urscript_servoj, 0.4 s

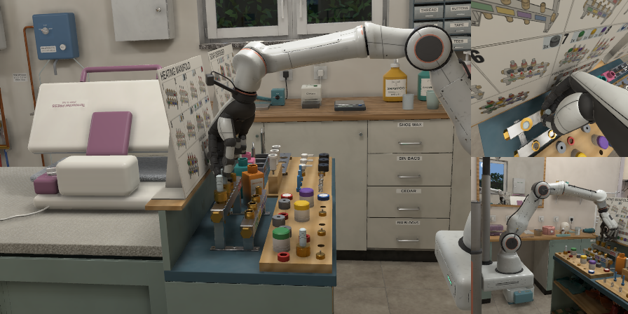R joints 4 23 75 -27 73 35, 734 -26 1039, -3 40 -92, 58 -74 -34, 10, tips 21 51 176, 33 80 177, 9 85 178, -14 57 90, -30 56 81. Torso joints 441. Base. Camera 451 1349 1435, 17 -95 -25, -98 -17 -5
servoj([0.0736, 0.4025, 1.3160, -0.4637, 1.2716, 0.6178])
rq_move(236)
set_thumb([0.021, 0.051, 0.176])
set_index([0.033, 0.080, 0.177])
set_middle([0.009, 0.085, 0.178])
set_ring([-0.014, 0.057, 0.090])
set_little([-0.030, 0.056, 0.081])
set_torso([0.441])
set_base([0.000, 0.000, 0.0000])

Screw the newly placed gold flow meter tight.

servoj([-0.0063, 0.4117, 1.3011, -0.7076, 1.4458, 1.2117])
rq_move(255)
set_thumb([0.024, 0.069, 0.170])
set_index([0.032, 0.075, 0.174])
set_middle([0.008, 0.075, 0.173])
set_ring([-0.014, 0.058, 0.084])
set_little([-0.030, 0.057, 0.076])
set_base([0.000, 0.000, -0.0004])
